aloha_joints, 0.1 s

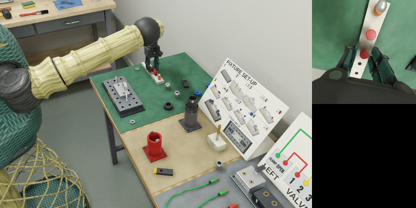R joints 104 21 50 76 114 61 -24, 886 -112 895, -1 0 -100, -92 38 1, 38. Torso joints 707. Camera -216 -1115 1894, 57 50 -66, 66 -75 0
[1.811, 0.362, 0.864, 1.319, 1.997, 1.064, -0.416, 0.34, 0.707]

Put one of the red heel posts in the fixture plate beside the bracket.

[1.811, 0.362, 0.865, 1.319, 1.998, 1.065, -0.416, 0.00, 0.707]
